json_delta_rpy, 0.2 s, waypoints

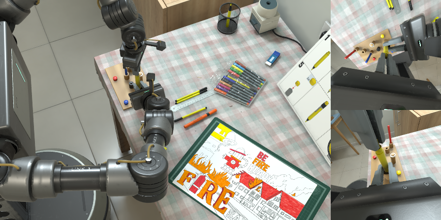R 484 109 831, -17 85 -50, 98 20 0, 15. L 481 118 912, 0 0 -100, -45 -89 0, 7. Base. Camera 398 -760 2107, 10 51 -86, 98 -20 0

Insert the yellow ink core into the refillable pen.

{"right": {"position": {"x": -0.2, "y": 0.0, "z": 0.0}, "rotation": {"roll": 0.0, "pitch": -0.1, "yaw": 0.0}, "grip": 0.00}, "left": {"position": {"x": 0.3, "y": -0.3, "z": -4.0}, "rotation": {"roll": 0.1, "pitch": 0.0, "yaw": 0.0}, "grip": 0.22}}
